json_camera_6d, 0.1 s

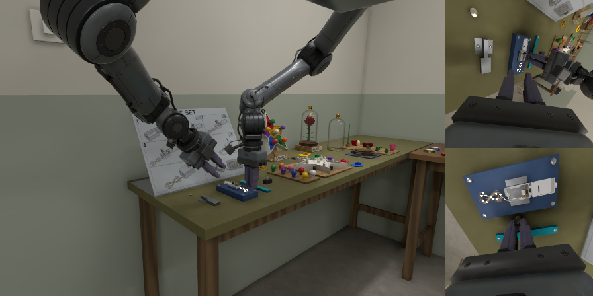R 99 125 943, 1 98 19, -64 -14 76, 11. L -14 64 825, 55 60 58, 54 -78 31, 23. Base. Camera 321, 0 -98 -19
{"right": {"position": [0.099, 0.125, 0.943], "rotation": [-0.770, 0.126, -0.625, -0.638, -0.143, 0.757], "gripper": 0.011}, "left": {"position": [-0.014, 0.064, 0.825], "rotation": [-0.640, -0.145, 0.755, 0.540, -0.783, 0.307], "gripper": 0.023}, "base": [0.000, 0.000, 0.000]}

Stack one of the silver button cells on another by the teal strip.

{"right": {"position": [0.099, 0.125, 0.943], "rotation": [-0.771, 0.124, -0.625, -0.637, -0.145, 0.757], "gripper": 0.017}, "left": {"position": [-0.014, 0.064, 0.825], "rotation": [-0.640, -0.146, 0.754, 0.540, -0.784, 0.307], "gripper": 0.023}, "base": [0.000, 0.000, 0.000]}
